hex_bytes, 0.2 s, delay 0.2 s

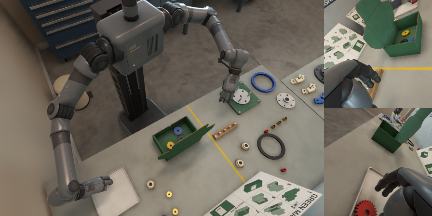R -293 984 90, 0 100 1, 93 -1 37, 72, tips 17 3 124, 28 90 125, 6 91 125, -13 40 66. L 368 878 569, 1 100 -2, 24 1 97, 75, tips 17 -1 124, 28 -93 125, 6 -93 124, -17 -93 121. Base. Camera 1892, 1 88 47, 100 -2 0

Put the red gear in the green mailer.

8058078908008008003FC800800800800800800800800800800800800800800800800800800370800800800800800800800800800800800800800800800
